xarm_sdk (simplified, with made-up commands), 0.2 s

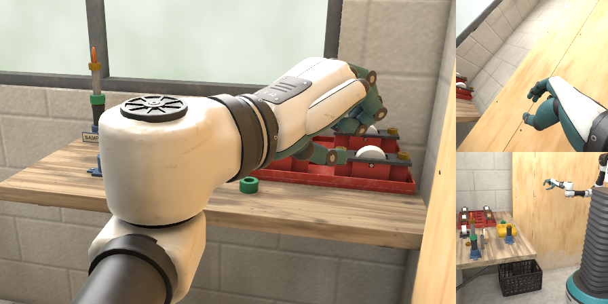R 444 -417 275, 67 -47 -57, 47 -33 82, 32, tips 15 23 124, 24 70 125, 6 70 125, -10 40 66, -22 39 60. Base. Camera 3 -444 406, 89 31 -34, 34 -94 1
arm.set_servo_cartesian([444.0, -417.3, 275.5, 125.0, -0.3, 55.1])
arm.set_gripper_position(280)
arm.move_thumb(15.1, 23.4, 124.0)
arm.move_index(23.5, 69.9, 125.0)
arm.move_middle(6.1, 70.1, 125.1)
arm.move_ring(-10.0, 40.1, 66.4)
arm.move_little(-21.5, 39.1, 60.2)
base.move(0.0, 0.0, 0.0)

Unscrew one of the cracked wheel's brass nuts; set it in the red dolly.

arm.set_servo_cartesian([448.3, -415.8, 274.9, 125.1, -0.1, 55.0])
arm.set_gripper_position(283)
arm.move_thumb(15.2, 23.2, 124.0)
arm.move_index(23.5, 70.3, 125.0)
arm.move_middle(6.9, 70.3, 124.9)
arm.move_ring(-10.1, 40.2, 66.7)
arm.move_little(-21.3, 39.0, 60.4)
base.move(37.4, 8.3, 2.0)
